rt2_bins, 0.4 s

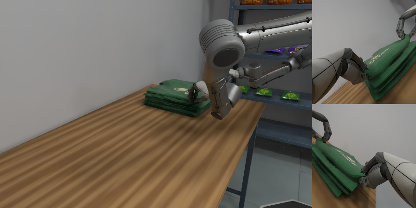R 611 -173 88, 58 28 -76, 69 33 64, 4, tips 17 40 134, 26 59 136, 6 61 136, -11 53 131. L 611 91 90, 57 -29 -76, -68 34 -65, 1, tips 17 -43 133, 25 -60 136, 7 -61 136, -11 -54 132. Base. Camera 215 1099 475, 48 -80 -36, -86 -52 0

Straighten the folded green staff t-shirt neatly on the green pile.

0 125 128 128 128 128 128 255 128 128 128 128 128 128 128 128 128 128 128 128 125 129 128 128 128 128 255 128 128 128 128 128 128 128 128 128 128 128 128 128 128 128
